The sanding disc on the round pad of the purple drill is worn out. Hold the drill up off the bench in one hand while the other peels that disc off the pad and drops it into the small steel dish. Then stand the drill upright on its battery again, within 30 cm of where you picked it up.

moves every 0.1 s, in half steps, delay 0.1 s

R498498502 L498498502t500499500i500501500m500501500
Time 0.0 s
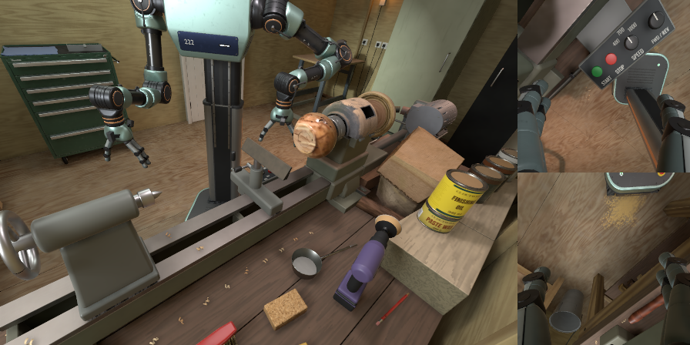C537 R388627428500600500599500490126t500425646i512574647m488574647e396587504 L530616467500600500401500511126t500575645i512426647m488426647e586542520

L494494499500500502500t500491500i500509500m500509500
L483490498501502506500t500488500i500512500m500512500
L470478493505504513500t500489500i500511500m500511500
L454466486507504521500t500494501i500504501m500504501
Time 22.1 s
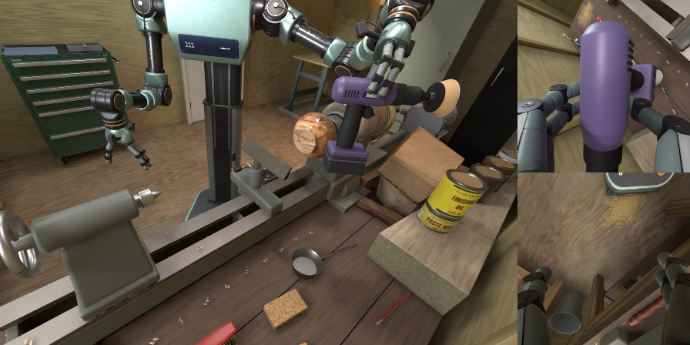C537 R389629427501600500599499489124t500429646i512570647m488570647e396590504 L562534371468576444508561579044t500532645i512469646m488473647e582535469

R523494483499514488500t500509499i500490499m500490499 L473502492502496502500
R531492474500518484500t500507500i500490500m500490500 L468502487502494502500
R538490471500522482500t500506500i500496500m500496500 L463504484503492503500
R543484466501524479500t500506500i500496500m500496500 L462506484505490503500
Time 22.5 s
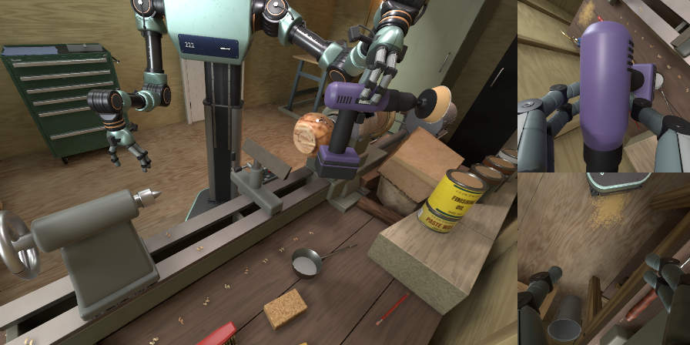C537 R395628422511599500597490478098t500441646i512556647m488556647e396589500 L557537367469577444504560580044t500532645i512469646m488472647e578539464

R545482465501524477500t500502501i500494500m500494500 L460506485505490503500
R547480465501524475500t500498500i500498500m500498500 L457502483503490503500
R547478465503524477500t500501500i500499500m500499500 L455502482503488503500
R547476465503524477500t500509500i500493500m500493500 L455500482505488503500
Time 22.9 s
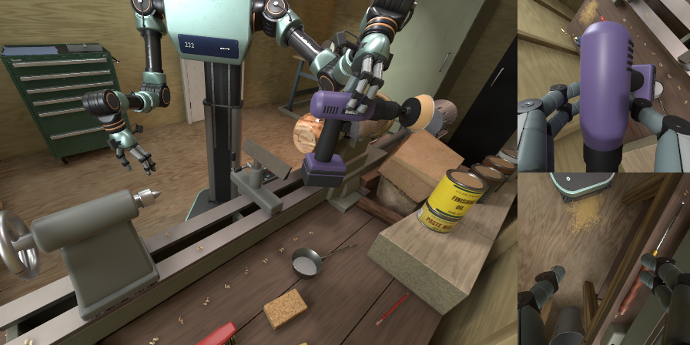C537 R406625414526596498589475461092t500443646i512552647m488552647e398587493 L549540362470578445496557582044t500532645i512469646m488472647e569545457

R545474463503524477500t500503500i500501500m500501500 L455500482505488503500
R545472463505524476500 L455498483505486503500
R545468463505524476500t500497499i500504500m500504500 L453498484505486505500
R545468465507524476500 L453498484505486505500
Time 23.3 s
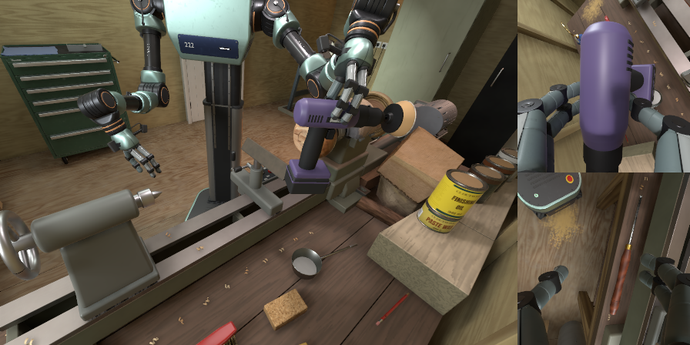C537 R417619405541591496575463445088t500447646i512552647m488552647e399584486 L540542357473579445486553584044t500532645i512469646m488472647e558549449

R543466466507524476500 L452496486505484503500
R541464464507524476500 L452496488505484503500
R539464464507524478500 L452494486505484503500
R540462466507524478500 L452496488505484503500
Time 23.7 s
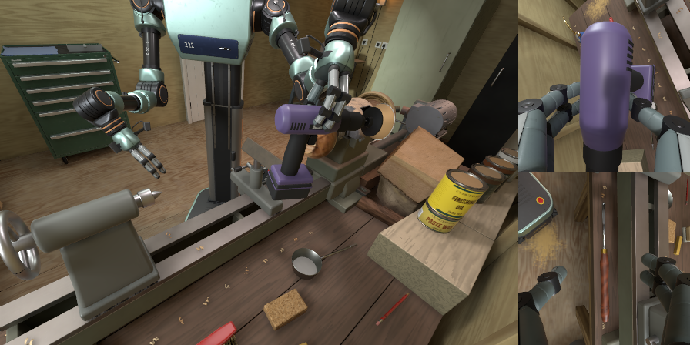C537 R427612396555583492557456431090t500446645i512553647m488553647e400581480 L530544352477581445475549583044t500532645i512469646m488472647e547551443

R541460464507524478500 L450494489505484505500
R539460464509524477500 L453494490505484503500
R537456465509524475500 L451494491505482503500
R537456465511522475500 L451494493505482503500
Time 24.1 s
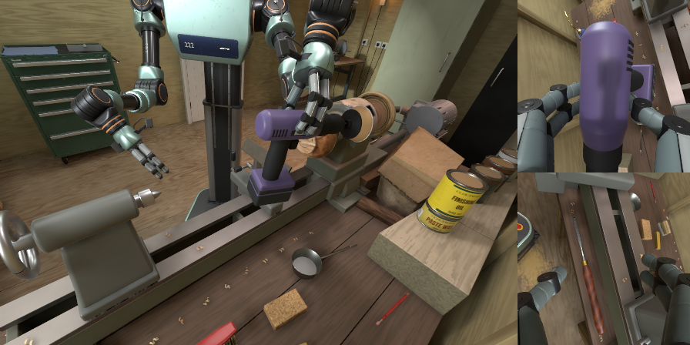C537 R436605388566574487536454419090t500446645i512553647m488553647e402578475 L521545348482582446464545582044t500532645i512469646m488472647e535551439

R534458468511522477500 L452492495505482503500
R533456466509522477500 L452494497504482501500
R531456466511522477500 L452494497504482501500
R529456467511522477500 L454492498504482501500
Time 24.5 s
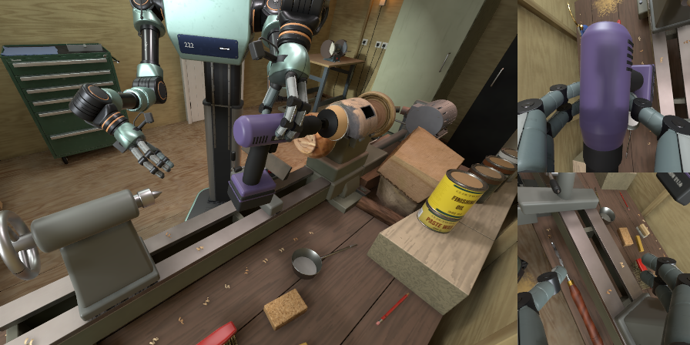C537 R444596379575563481515457411090t500446645i512553647m488553647e404575470 L511546345488584447453542577044t500532645i512469646m488472647e523551436

R527456467511522477500 L454492498504482501500
R527456465511522477500 L455494500504482499500
R525454466511522477500 L455494502504484499500
R523456466511522477500 L458492503502484500500
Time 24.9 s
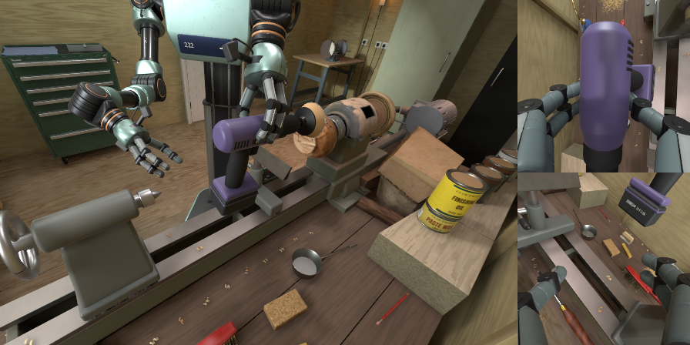C537 R451587371581552474493465407090t500446645i512553647m488553647e405571466 L502547343495585448443540571044t500532645i512469646m488472647e512549435

R521456467511522477500 L458492503502482500500
R520456469511520477500 L458492503502482498500
R517456467513520477500 L458492505501484496500
R515456466513522475500 L458492505499484496500
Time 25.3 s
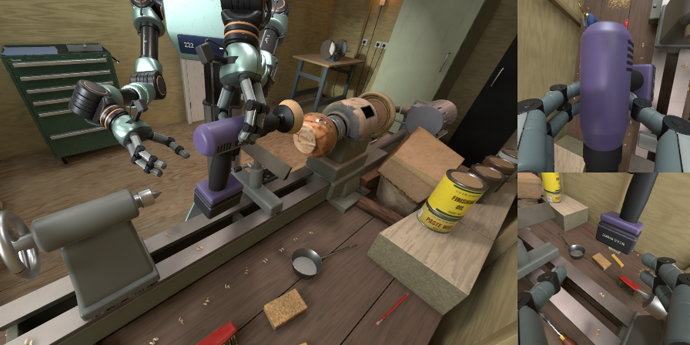C537 R455578363585541466474476406090t500446645i512553647m488553647e407568463 L494548343502586449434540564044t500532645i512469646m488472647e502547435

R513458466511522475500 L461492507499484496500
R511462469511520477500 L463492508499484496500
R510462471512520479500 L465490508499486496500
R507468476508516482500 L471490509499488496500
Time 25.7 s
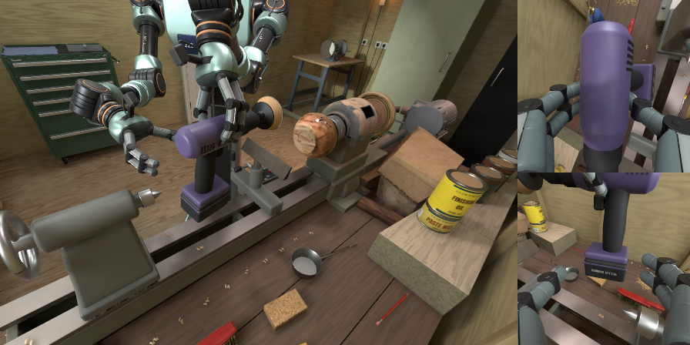C537 R458570354585530457457491410090t500446645i512553647m488553647e408565460 L486549342511585449429543556044t500532645i512469646m488472647e493545436

R506472482505512485500 L477490509497490497500
R504480489504510489500 L483490508498494498500
R503486495503506495500 L489490507500496500500
R500492500502504498500 L495490507
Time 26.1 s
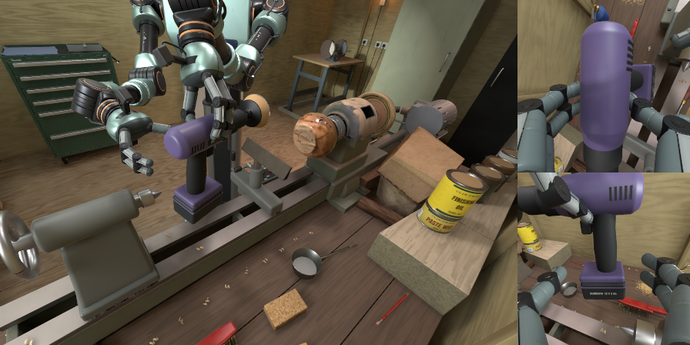C537 R459565349583524450449500414090t500446645i512553647m488553647e409563458 L481549343516584449426545551044t500532645i512469646m488472647e487544438

L499490506500500500500
R499496506500500500500 L500490508
hold
R501496506t500507500i500497500m500497500
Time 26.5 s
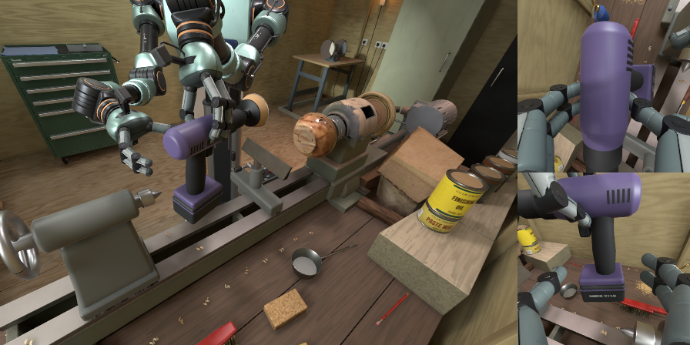C537 R460565349583524450448501414090t500446645i512553647m488553647e409563458 L481549343517584449426545550044t500532645i512469646m488472647e487544438

R506500501498500500500t500508500i500496500m500496500
R515502495t500506500i500496500m500496500
R527506484496500501500t500502500i500496500m500496500
R536508478494500501500i500496500m500496500
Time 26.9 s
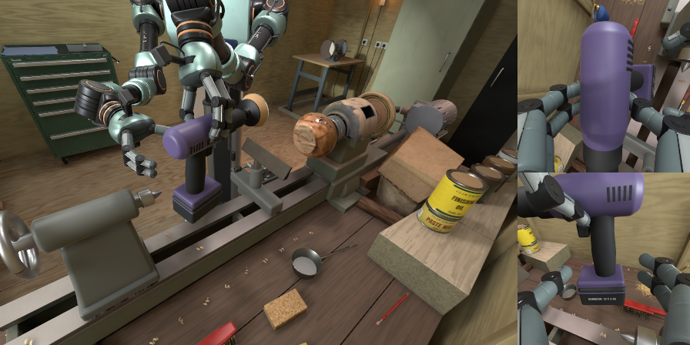C537 R462566347583524450448500414080t500453645i512549647m488549647e410562457 L481549343517584449426545551044t500532645i512469646m488472647e487544438

R538508479i500495500m500495500
R535506484t500502500i500495500m500495500
R530504487t500503500i500495500m500495500
R524502490t500503500i500495500m500495500
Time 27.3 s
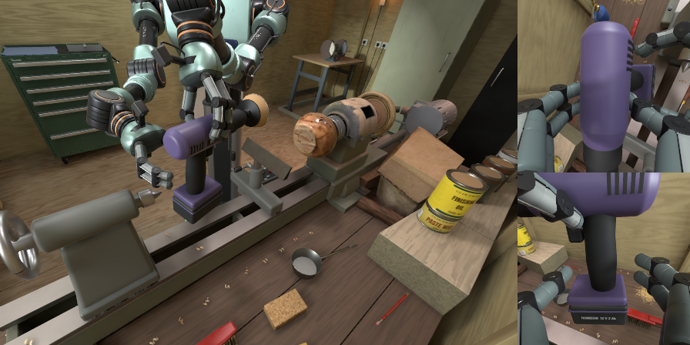C537 R470569342583523449449498414074t500453645i512544647m488544647e412555452 L481549343517584449426545550044t500532645i512469646m488472647e487544438

R518500496t500503500i500495500m500495500
R510496500t500505500i500495500m500495500
Rt500505500i500495500m500495500
Rt500505500i500495500m500495500
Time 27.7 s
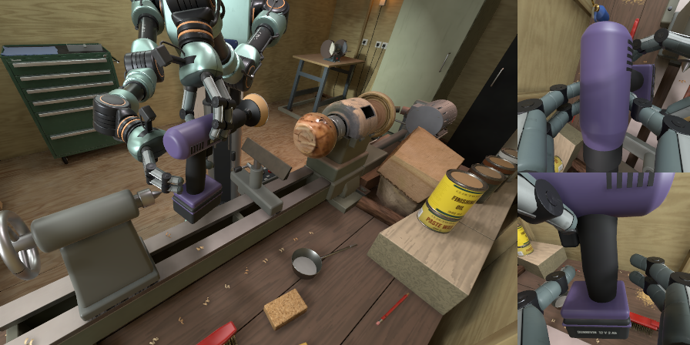C537 R473569339583523449448498414064t500458645i512539647m488539647e413549449 L481549343517584449426545551044t500532645i512469646m488472647e487544438

Rt500505500i500495500m500495500
R498496509t500505500i500495500m500495500
Rt500505500i500495500m500495500
Rt500505500i500495500m500495500
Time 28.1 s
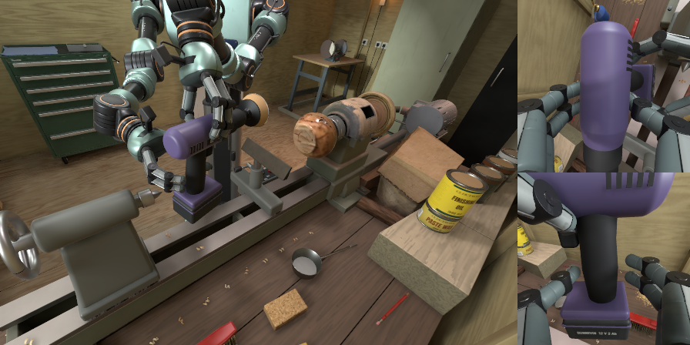C537 R473570339583523449448498414052t500464645i512533647m488533647e413549449 L481549343517584449426545551044t500532645i512469646m488472647e487544438

Rt500505500i500494500m500494500
Rt500505500i500494500m500494500
Rt500499500i500494500m500494500
Rt500499500i500494500m500494500
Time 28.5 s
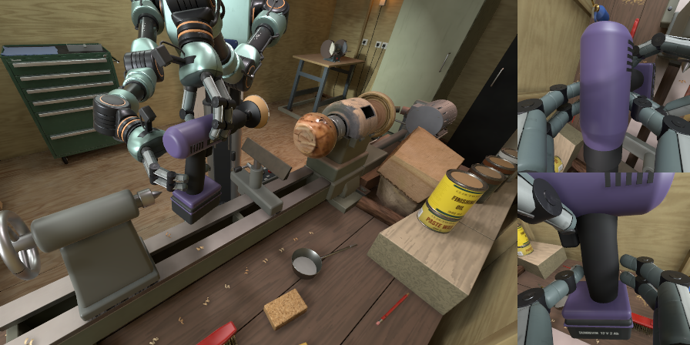C537 R473570339583523449448498414041t500468645i512527647m488527647e413549449 L481549343517584449426545550044t500532645i512469646m488472647e487544438

Rt500498500i500494500m500494500
Ri500494500m500494500
Rt500505499i500496499m500496499
Rt500518496i500489496m500489496
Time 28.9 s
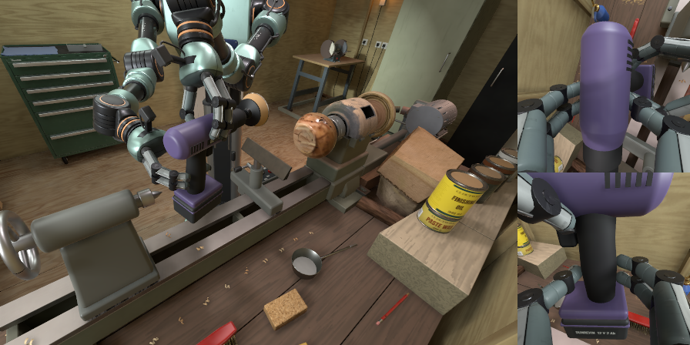C537 R473570339583523449448498414039t500466646i512522647m488522647e413549449 L481549343517584449426545551044t500532645i512469646m488472647e487544438

Rt500529490i500481492m500481492
Rt500531489i500478491m500478491
Rt500531489i500477491m500477491
hold
L499496504t500483495i500510498m500512497
Lt500501500i500501500m500501500
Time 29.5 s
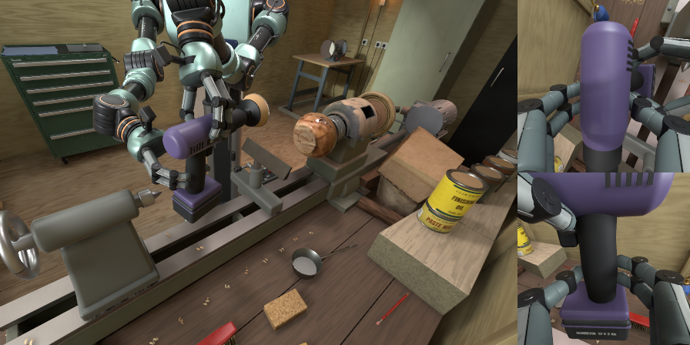C537 R473570339583523449448498414035t500469645i512521647m488521647e413549449 L481549343516584449426545551044t500532645i512469646m488472647e487544438

Lt500501500i500499500m500499500
R500490508498500498500 L499492506t500502500i500497500m500497500
Lt500501500i500495500m500496500
R500486508 Lt500504499i500492500m500490499
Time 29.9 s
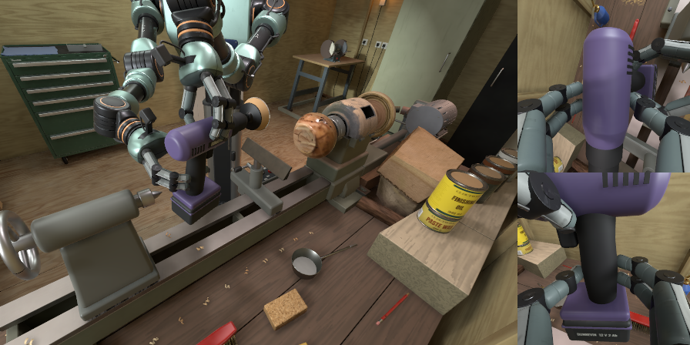C537 R473571339583523449448497414035t500469645i512521647m488521647e413549449 L481548342516584449426545551051t500537646i512468646m488470647e487544438

Lt500505499i500494500m500489499
Lm500493500
Lt500501500m500498500
L499500506500500498500
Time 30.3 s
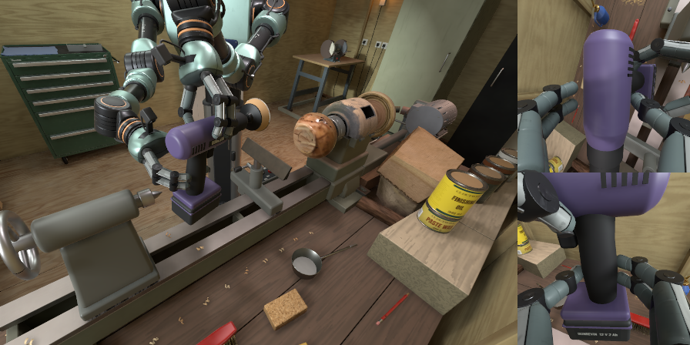C537 R473570339583523449448497414035t500469645i512521647m488521647e413549449 L481548342516584449426545551064t500541645i512461646m488460646e487543437

L499498506
hold
hold
hold
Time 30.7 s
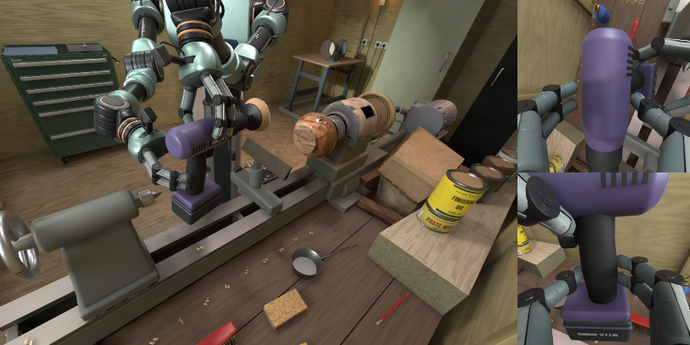C537 R473570339583523449448496414035t500469645i512521647m488521647e413549449 L481549343517584449427545550063t500541645i512461646m488460646e487544438

hold
L499494506
L498488511
L495480515
